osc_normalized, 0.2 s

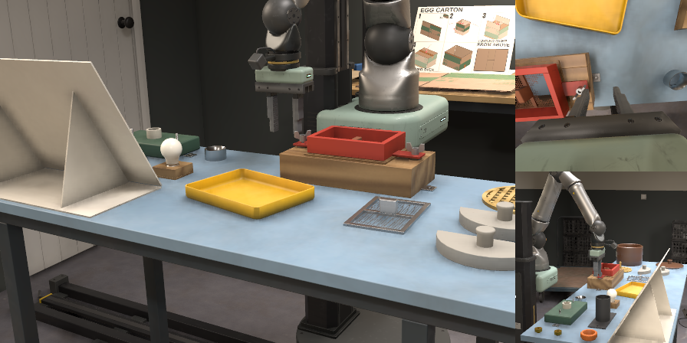R -33 -376 93, 0 0 -100, -100 0 0, 44. Base. Camera 646 -1536 385, -52 81 -28, 84 53 -4

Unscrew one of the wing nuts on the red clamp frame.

[0.030, -0.085, 0.003, 0.000, 0.000, 0.000, 0.20, 0.000, 0.000, 0.000]
